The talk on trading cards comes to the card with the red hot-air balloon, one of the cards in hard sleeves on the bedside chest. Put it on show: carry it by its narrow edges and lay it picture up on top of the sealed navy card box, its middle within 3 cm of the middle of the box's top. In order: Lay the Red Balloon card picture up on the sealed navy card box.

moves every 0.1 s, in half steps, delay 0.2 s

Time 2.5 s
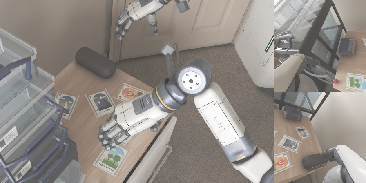C551 R519676451499600500402499479096t515488623i521606624m504606625r487607622l472604602e588652501 L512662351500600500598500522096t515512623i521394624m504394625r487393622l472396602e582645316

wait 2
Ri501500500r500489501l500498501
Ri502500500m501500500r500458494l502476507
Ri502500500m502500500r502437467l506446496
Rm502500500r503449447l507439468
Rr502477457l505462455
Rl501489465
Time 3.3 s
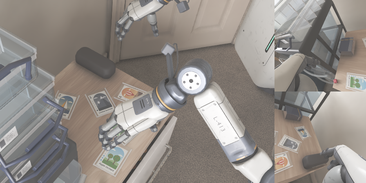C551 R519676451499600500402499479096t515488623i523605624m505606625r488550602l476562606e588652501 L512662351500600500598500522096t515512623i521394624m504394625r487393622l472396602e582645316

Rl500500486
Rr500500498l501500497
R500506500r500500498l501500498 L500506500
R500518500r500500498e500518500 L500518500e500518500
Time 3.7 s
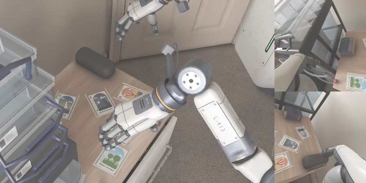C551 R519676451499600500402499479096t515488623i523606624m506606625r490539570l478538563e588652501 L512662351500600500598500522096t515512623i521394624m504394625r487393622l472396602e582645316

R500534500r500500498l500500498e499536502 L500534500e500536500
R500546500r500500498e500544500 L500546500e500544500
R500552500l500500499e506544499 L500552500e504546501
R500550500r500501499l500501499e504544498 L500550500e504544501
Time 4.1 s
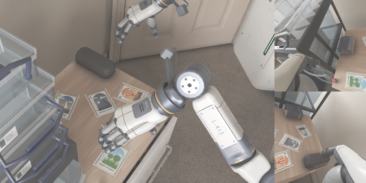C551 R519681451499600500402499479096t515488623i523606624m506606625r490539568l479538561e589658501 L512667351500600500598500522096t515512623i521394624m504394625r487393622l472396602e582651316

R500542500r500501499e500542500 L500542500e500540500
R500540500e500542500 L500540500e500542500
R500536500e497540500 L500536500e497540500
R500524500e492536501 L500524500e493534500
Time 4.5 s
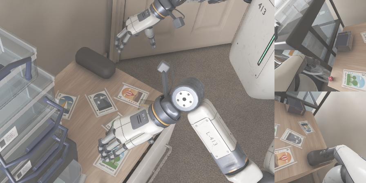C551 R519692450499600500402499479096t515488623i523606624m506606625r490540567l479539560e589667501 L512678351500600500598500522096t515512623i521394624m504394625r487393622l472396602e583661316

hold
hold
hold
hold
